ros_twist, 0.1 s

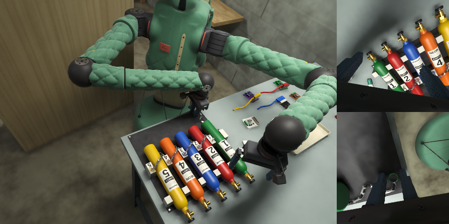R 460 217 12, 0 0 -100, -75 -67 0, 26. L 826 426 222, 0 0 -100, 0 -100 0, 110. Camera 1208 184 832, -65 -8 -76, -26 96 12

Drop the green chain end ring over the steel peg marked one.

right_twist: {linear: {x: 0.000, y: 0.000, z: 0.000}, angular: {x: 0.00, y: 0.00, z: 0.00}}
right_gripper: {position: 0.000}
left_twist: {linear: {x: 0.000, y: 0.000, z: 0.000}, angular: {x: 0.00, y: 0.00, z: 0.00}}
left_gripper: {position: 0.110}
